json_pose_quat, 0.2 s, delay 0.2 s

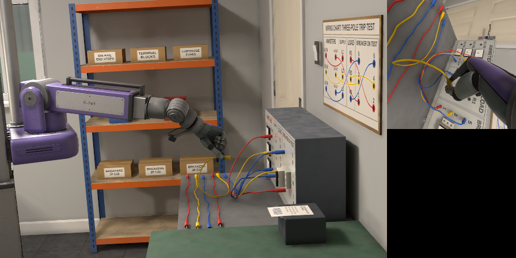R 615 -307 959, 39 -56 -73, 71 69 -15, 0, tips 15 39 122, 16 61 122, 7 33 70, -8 29 64, -17 31 57. Base. Camera -71 -1974 1391, 32 93 -18, 94 -34 -5
{"arm": {"position": [0.615, -0.307, 0.959], "rotation": [0.303, 0.340, 0.867, -0.204], "gripper": 0.000, "thumb": [0.015, 0.039, 0.122], "index": [0.016, 0.061, 0.122], "middle": [0.007, 0.033, 0.070], "ring": [-0.008, 0.029, 0.064], "little": [-0.017, 0.031, 0.057]}, "base": [0.000, 0.000, 0.000]}

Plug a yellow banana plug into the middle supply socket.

{"arm": {"position": [0.698, -0.281, 0.950], "rotation": [0.322, 0.177, 0.918, -0.149], "thumb": [0.017, 0.054, 0.116], "index": [0.018, 0.047, 0.118], "ring": [-0.009, 0.029, 0.063], "little": [-0.016, 0.031, 0.058]}}
